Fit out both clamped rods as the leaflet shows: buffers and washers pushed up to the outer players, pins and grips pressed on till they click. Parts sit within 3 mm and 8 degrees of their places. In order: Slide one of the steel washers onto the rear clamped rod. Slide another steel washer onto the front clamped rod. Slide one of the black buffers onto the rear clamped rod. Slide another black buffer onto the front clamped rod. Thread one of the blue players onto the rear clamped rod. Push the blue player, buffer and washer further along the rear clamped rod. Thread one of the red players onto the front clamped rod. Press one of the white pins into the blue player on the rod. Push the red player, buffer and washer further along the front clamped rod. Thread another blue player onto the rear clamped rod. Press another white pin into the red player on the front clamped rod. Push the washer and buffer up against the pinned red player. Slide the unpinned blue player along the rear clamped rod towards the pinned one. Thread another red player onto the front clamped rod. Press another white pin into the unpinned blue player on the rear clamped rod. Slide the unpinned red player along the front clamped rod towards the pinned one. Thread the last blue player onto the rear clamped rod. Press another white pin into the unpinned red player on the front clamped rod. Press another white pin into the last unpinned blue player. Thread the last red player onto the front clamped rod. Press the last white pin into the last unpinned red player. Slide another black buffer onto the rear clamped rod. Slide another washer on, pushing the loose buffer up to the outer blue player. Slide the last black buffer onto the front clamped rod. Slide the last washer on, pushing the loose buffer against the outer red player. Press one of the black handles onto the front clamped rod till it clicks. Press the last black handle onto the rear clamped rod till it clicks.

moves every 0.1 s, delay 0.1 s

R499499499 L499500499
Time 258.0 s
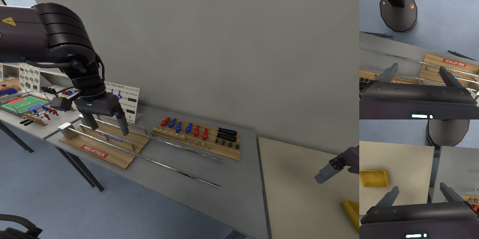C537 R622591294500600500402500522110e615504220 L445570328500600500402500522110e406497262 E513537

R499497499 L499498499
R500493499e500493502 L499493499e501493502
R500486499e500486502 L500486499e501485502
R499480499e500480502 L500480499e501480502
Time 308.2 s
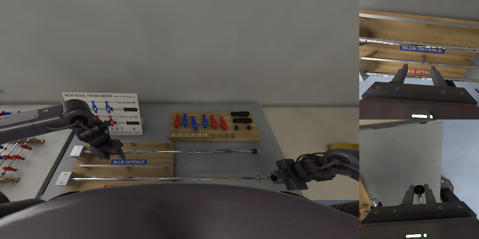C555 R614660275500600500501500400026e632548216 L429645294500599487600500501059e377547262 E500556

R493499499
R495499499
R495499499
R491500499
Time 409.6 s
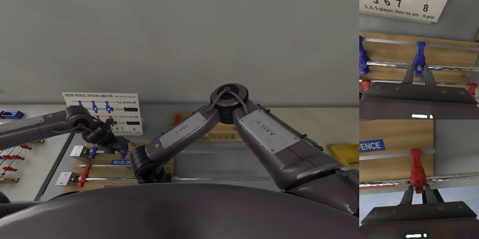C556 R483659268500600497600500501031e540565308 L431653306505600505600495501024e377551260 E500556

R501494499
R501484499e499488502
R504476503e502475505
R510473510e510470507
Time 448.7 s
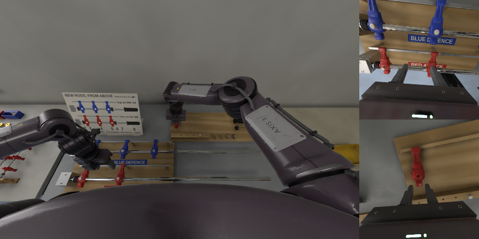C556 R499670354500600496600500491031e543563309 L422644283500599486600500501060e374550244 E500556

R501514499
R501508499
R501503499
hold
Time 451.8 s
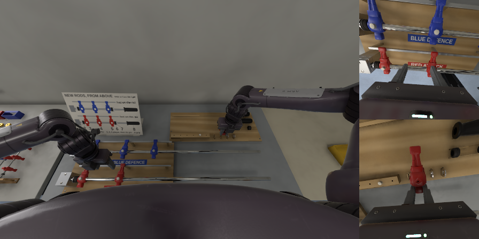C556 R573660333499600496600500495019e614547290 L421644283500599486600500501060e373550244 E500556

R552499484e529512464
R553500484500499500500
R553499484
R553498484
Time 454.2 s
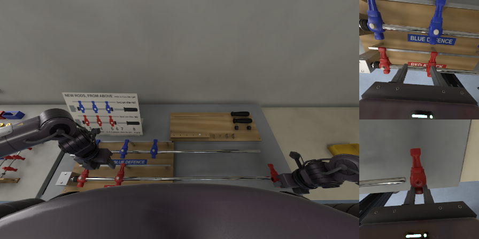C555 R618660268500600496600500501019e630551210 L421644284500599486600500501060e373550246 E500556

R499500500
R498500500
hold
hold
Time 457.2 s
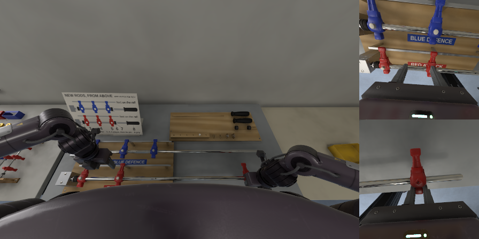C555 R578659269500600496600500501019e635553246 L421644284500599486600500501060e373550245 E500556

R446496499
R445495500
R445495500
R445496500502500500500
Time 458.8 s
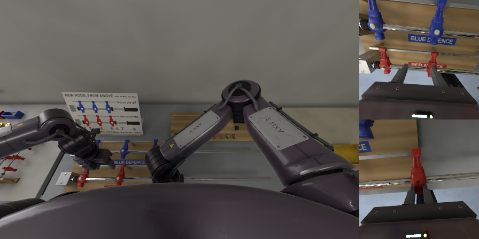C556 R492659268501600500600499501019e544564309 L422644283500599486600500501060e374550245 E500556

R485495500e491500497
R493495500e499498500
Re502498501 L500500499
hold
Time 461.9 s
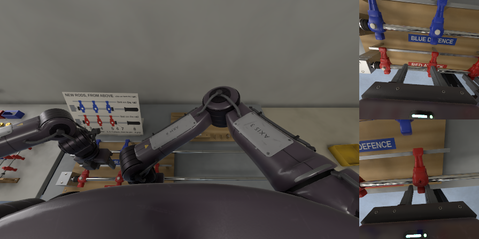C556 R475659268500600497600500501031e534565306 L422644284500599486600500501060e374550245 E500556

hold
hold
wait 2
R501498500
R501489500
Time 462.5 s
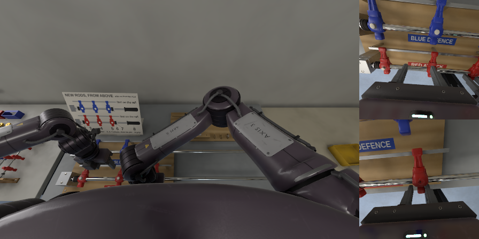C555 R475659268500600497600500501031e534565306 L422644284500599486600500501060e374550245 E500556

R503478501e502485504
R509473505500501500500e506473507
R518475510500504500511e514469509 L503499500500499500464
R529485515500509500500e524471510 L512500504500496500500
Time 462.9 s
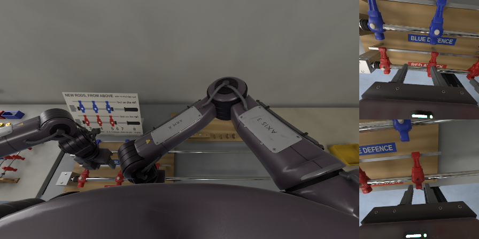C555 R479649271500600497600500498031e538556309 L422644284500599486600500501060e374550246 E500556

R539495521500513499500e537479511 L523500509501492500500
R545499524500514499500 L536501516501486500500
R547500526500514500500 L547501521501482500500
R547500526500514500500 L551501523501481500500
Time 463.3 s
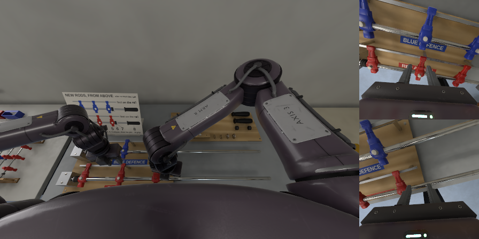C556 R500648283500600497597500475042e558550313 L439645292503599487597500524024e378547263 E500556

R547500526501515499500 L551501522502480500500
R546500525501515499500 L551502522502480500500
R546500524500514499500e552490489 L551502522501480499500e535501546
R546500525500514500500e552497484 L551501522501480499500
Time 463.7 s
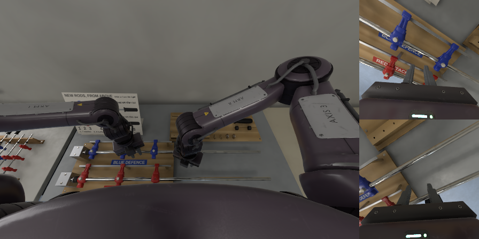C556 R517648293500600498590499457042e581547310 L458647301506599490587500549024e391547285 E500556

R546500526501514500500e553501479 L551501522501480499500
R547500525500514500500e546497477 L551501523500480499500
R547499526500514499500e543494475 L551501523500480499500
R546500526501514499500e538497474 L550502522500480498500
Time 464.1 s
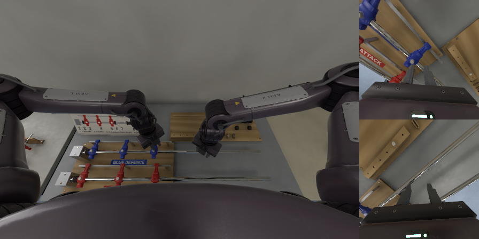C556 R537648305500600498579499438042e603546299 L480647311510599493569499573024e408550300 E500556

R546501525501515499500e533497474 L550502522500480498500
R545500526500515499500 L549503523500478498500
R545499526500515499500 L549505523500477498500
R546501526501516500500 L549507523500480498500
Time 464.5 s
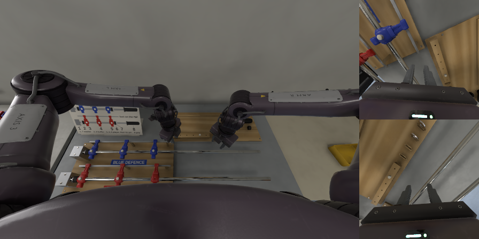C556 R557648317500600498562499422042e615545288 L502649322514599496541498591024e425556308 E500556

R545503526501516500500 L548509522499483498500
R545504525500514499500 L548512521499483498500
R544505525500513499500e505500493 L546513522500482498500e548513502
R544507525501513499500e503501496 L541514520499482498500e544512498
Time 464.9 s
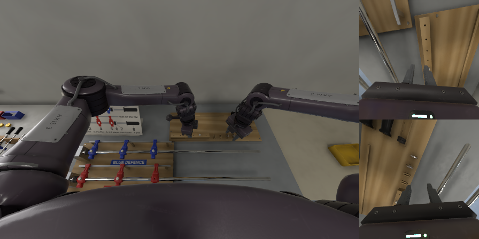C556 R577651328500600498543499410042e621545281 L524654332517598498515499599024e445562311 E500556

R543508526501513499500e501503499 L534516516499483498500e540514495
R544509525501514500500e499505502 L521518510500490498500
R544510525501515500500 L509519505501497499500
R543510525501515499500 L501512502
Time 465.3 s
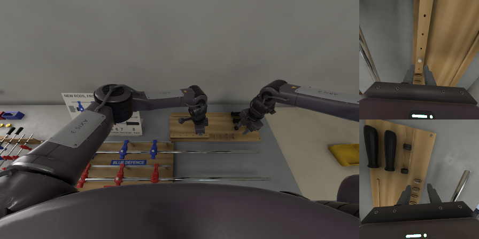C556 R597656340499600499523500403042e621548281 L535663337519598500499501600024e457568308 E500556

R542509525500514499500
R538510523501513500500 L498499499
R532512519501512500500
R521515511501507499500 L499499498
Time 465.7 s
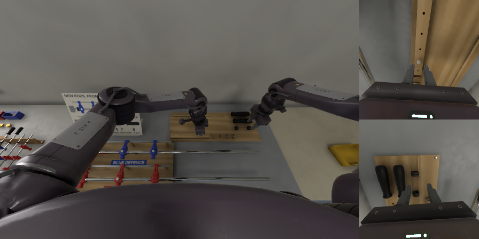C556 R614661350499600500503500400042e617552286 L535664337520598500499500600024e458568308 E500556

R509516505501502499500
R503510501
hold
hold
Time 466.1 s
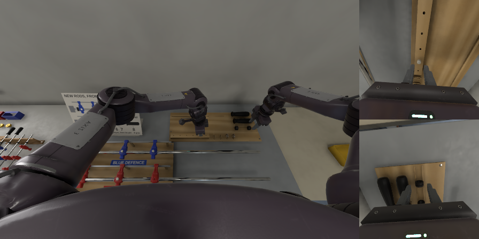C556 R617666352500600500501500400042e614555288 L535664337520598500499500600024e458568308 E500556

R498499498
hold
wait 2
R498498498 L498499498
hold
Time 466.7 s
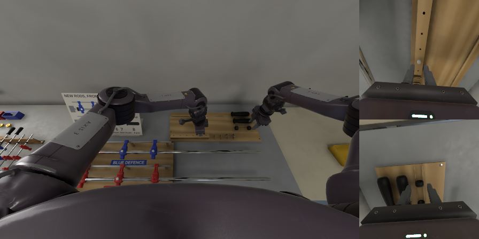C556 R617666352500600500501500400042e614555288 L535664337519598500499500600024e458568308 E500556

L498499499
hold
hold
R499506498 L498509499
R499514498 L498517499
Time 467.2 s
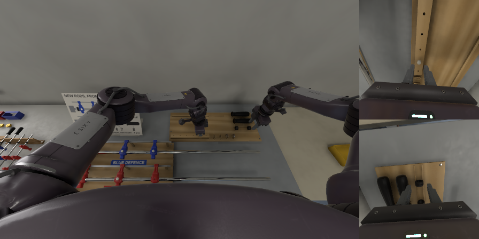C556 R617666352500600500501500400042e614556288 L534664337520598500499500600024e458569308 E500556

R499518498 L498516498
R499517499 L499511499500500500476
R499513499 L499506499
R499508499
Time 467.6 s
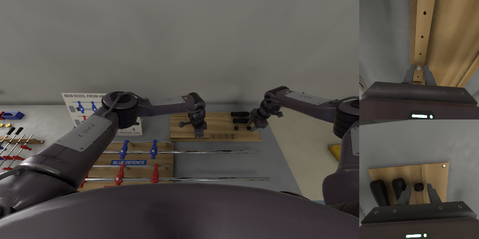C556 R617674352500600500501500400042e611561290 L534671337519598500499500600024e459572307 E500556

R499503498
hold
hold
R499499499500500500477
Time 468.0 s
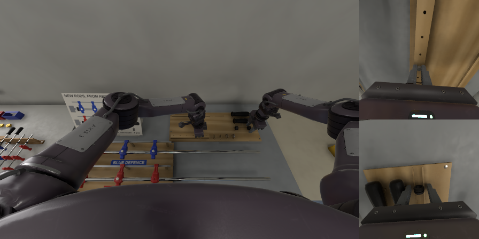C556 R617676352500600500501500400042e611562290 L534671337519598500499500600010e459572307 E500556

hold
hold
hold
hold
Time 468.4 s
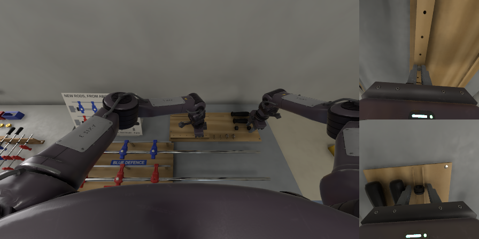C556 R617676352500600500501500400029e611562291 L534671337519598500499500600010e459572307 E500556

hold
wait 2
L498495499
R499497498500500500490 L498490499
R499490498 L499486499
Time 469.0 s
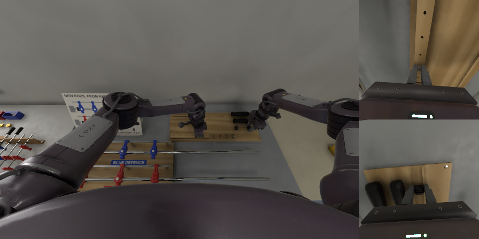C556 R617676352500600500501500400027e611561290 L534670337519598500499500600010e459571307 E500556

R499481498 L499481499
R500470494e509482494 L499470499
R501465487e515478489 L499461498
R503473471e522483476 L497456496500501500500
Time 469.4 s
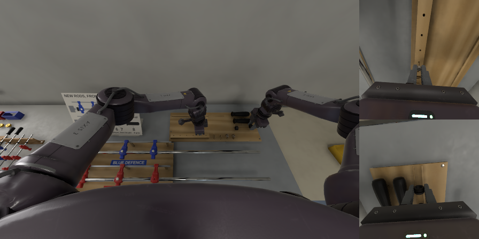C556 R617666351500600501501501400026e617553285 L534659337519598500499500600010e455565309 E500556

R505484456e527490465 L495457493500503501500
R507492448e526493458 L491469489500506501500
R506497446e522498456 L487484485500509501500
R502498446e519503455 L483493482500511501500
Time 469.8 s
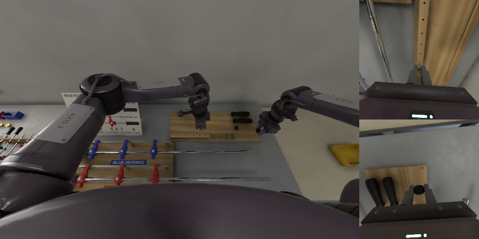C556 R620660332500600501501501400026e629550266 L531644334518598500506499600010e449558311 E500556

R497498447 L479496479500512501500e483493501
R493498455 L476498475501517502500
R490499464 L473500472501522502500
R488499478 L468502466500526502500
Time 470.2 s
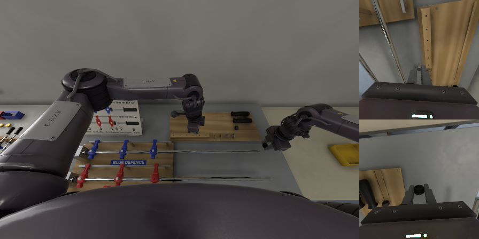C556 R619660312500600501501501400026e634551248 L522642325516599497529499596010e440555312 E500556

R488499490 L464503462500528502500
R492499496 L462503459500529501500
L462503458499529501500
R499499499 L462503458499528501500e476494494
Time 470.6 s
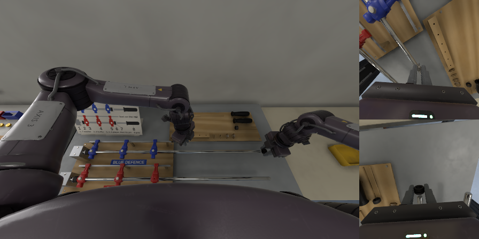C556 R615660307500600500501500400026e634551247 L505644306510599491570499571010e428554309 E500556

L462502458499528501500e476494493
L462502459498529500500e477496492
L462503459497529500500e479496492
L462502459497528500500
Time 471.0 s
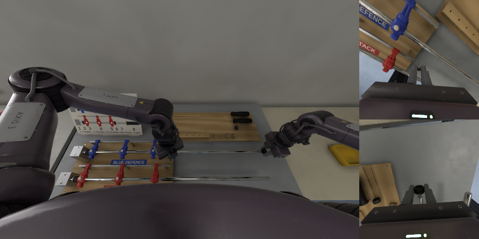C556 R615660307500600500501500400026e634551247 L491645290506599486592501540010e417551306 E500556

L464502461498527499500
R499499499 L472502469498521499500
L480501478498514499500
L490500489499507500500
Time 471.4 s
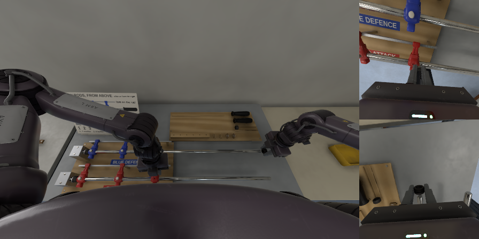C556 R615659308500600500501500400026e635551247 L478645275501598482600500505010e409551302 E500556

L497500496
hold
hold
hold
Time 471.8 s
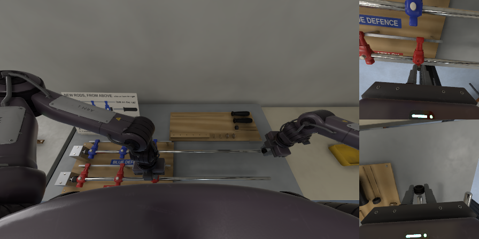C556 R615659308500600500501500400026e634551247 L476645274500598481600500501010e409551302 E500556

hold
hold
hold
hold
L497503500
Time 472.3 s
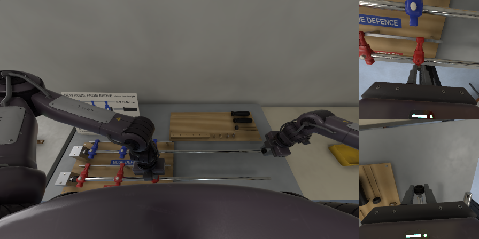C556 R615659308500600500501500400026e634551247 L476645274500598481600500501010e409551302 E500556

L496506500
L497506499
L498505499
L499504499
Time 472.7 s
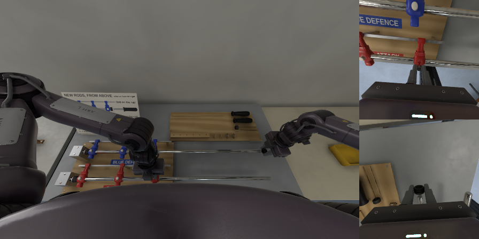C556 R615659308500600500501500400026e635551247 L475648274500598481600500502010e409552301 E500556

L500502499
L500501499
L500501499
L501500499
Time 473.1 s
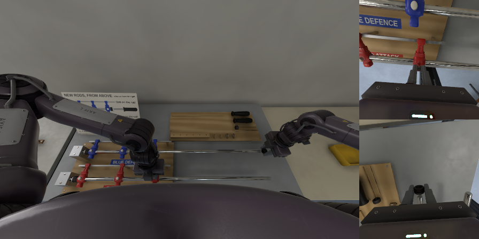C556 R615659308500600500501500400026e634551247 L475649274500598481600500501010e409553302 E500556

L501500499
L500501499
L499503499
L499505499
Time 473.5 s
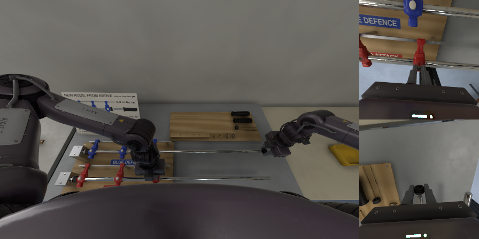C556 R615659308500600500501500400026e634551247 L476649274500598481600500502010e410553302 E500556

L499507499
L499509499
L499510499
L499511499
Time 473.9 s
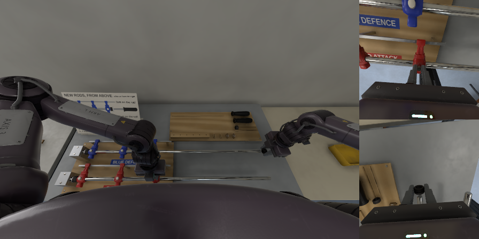C556 R615659308500600500501500400026e634551247 L476652274500598481600500501010e410555302 E500556

L499512499
L499508499
hold
hold
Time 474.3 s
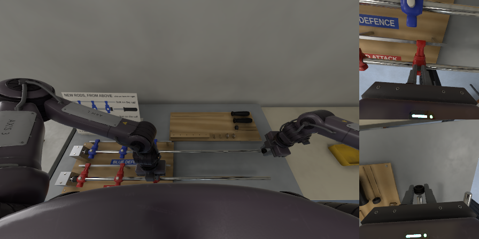C555 R615659308500600500501500400026e634551248 L476654274500598481600500501010e410556302 E500556

L499503499
L499500499
L499499499
hold
hold
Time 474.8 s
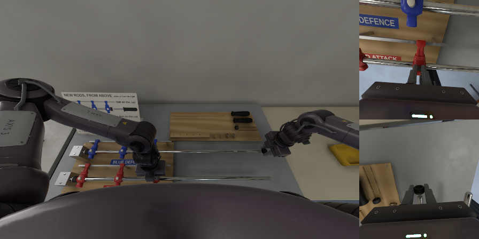C556 R615659308500600500501500400026e634551247 L476653274500598481600500502010e410556302 E500556

hold
R494500499
R490500499
R490499499
R493499499
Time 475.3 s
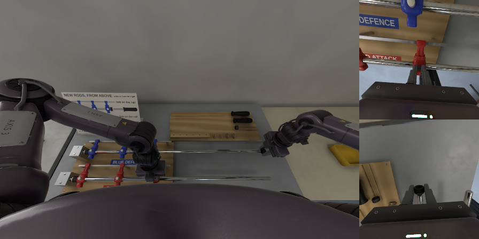C556 R613659308500600500501500400026e634551248 L476653274500598481600500502010e410556302 E500556

R494499499
R494499499
R490499499
R486499499
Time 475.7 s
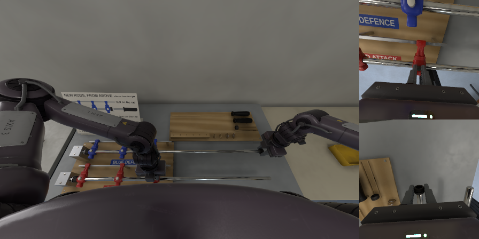C556 R610659307500600500501500400026e634551249 L476653274500598481600500502010e410556302 E500556

R483499499
R482499499
R488499499
R495499499
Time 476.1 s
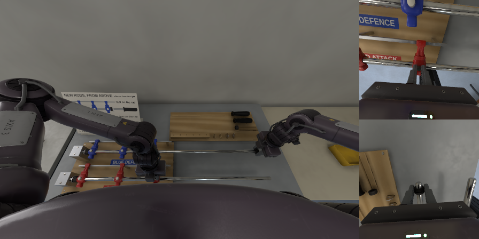C556 R604659307500600500501500400026e634551252 L476653274500598481600500502010e410556302 E500556

hold
hold
R499499499500501499516 L499499499500501500514
hold
R499499499500500500500
